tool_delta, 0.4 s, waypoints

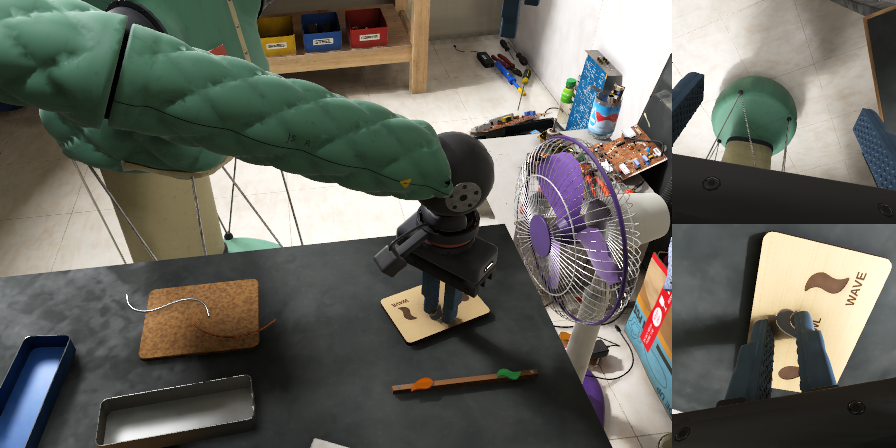R 102 596 530, 0 100 0, -75 0 66, 17. L 241 348 851, 0 100 0, -47 0 -88, 110. Camera 616, -3 65 76, 100 5 0

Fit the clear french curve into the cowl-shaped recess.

R500501498500500501500 L500500500500500500500
